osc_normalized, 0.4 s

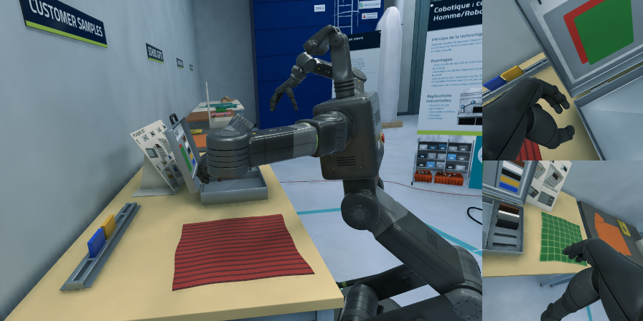R 360 -271 1094, 0 0 -100, 100 0 0, 96, tips 15 -12 123, 21 106 124, 4 106 125, -13 107 122, -28 104 102. L 445 235 908, 13 -20 -97, -86 -51 -1, 28, tips 15 -25 124, 24 -68 125, 6 -68 125, -10 -40 66, -21 -39 60. Base. Camera -142 1075 1245, 47 -84 -26, -88 -47 -7

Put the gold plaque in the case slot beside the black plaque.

[-0.003, 0.002, 0.002, 0.000, 0.000, 0.000, -1.00, 0.000, 0.000, 0.000, 0.000, 0.000, 0.000, 0.000, 0.000, 0.000, 0.000, 0.000, 0.000, 0.000, 0.000, 0.000, 0.205, 0.568, -0.018, -0.002, 0.000, 0.013, 0.42, 0.000, 0.000, 0.000, 0.000, 0.000, 0.000, 0.000, 0.000, 0.000, 0.000, 0.000, 0.000, 0.000, 0.000, 0.000, 0.000, 0.000, 0.000]
